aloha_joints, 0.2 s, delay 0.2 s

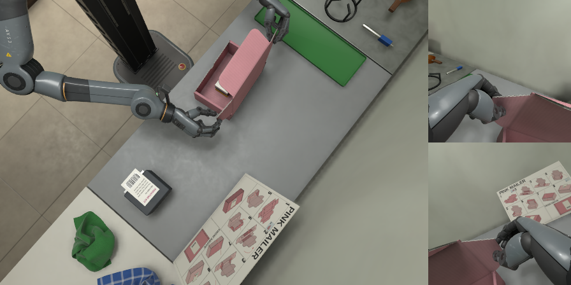R joints 13 49 -40 100 -4 -16 127, 632 -148 179, 38 80 -46, 90 -43 0, 14, tips 17 37 122, 25 67 124, 6 69 123, -13 40 61. L joints 15 61 -46 109 -6 -32 136, 610 187 177, 43 -66 -62, -84 -55 -1, 0, tips 16 -40 123, 24 -53 124, 6 -57 125, -13 -42 56. Torso joints 804. Base. Camera 755 -300 1011, -8 11 -99, 77 64 1
[0.259, 1.066, -0.807, 1.907, -0.112, -0.551, 2.372, 0.00, 0.016, -0.040, 0.123, 0.024, -0.053, 0.124, 0.006, -0.057, 0.125, -0.013, -0.042, 0.056, 0.233, 0.857, -0.705, 1.744, -0.071, -0.285, 2.211, 0.15, 0.017, 0.037, 0.122, 0.025, 0.067, 0.124, 0.006, 0.069, 0.123, -0.013, 0.040, 0.061, 0.804, 0.000, 0.000, 0.000]

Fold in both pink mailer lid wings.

[0.259, 1.066, -0.806, 1.907, -0.111, -0.552, 2.374, 0.00, 0.019, -0.059, 0.115, 0.023, -0.045, 0.120, 0.006, -0.046, 0.119, -0.013, -0.042, 0.056, 0.244, 0.856, -0.715, 1.738, -0.065, -0.281, 2.206, 0.30, 0.017, 0.024, 0.123, 0.026, 0.070, 0.125, 0.006, 0.069, 0.125, -0.013, 0.040, 0.067, 0.804, 0.000, 0.000, 0.000]
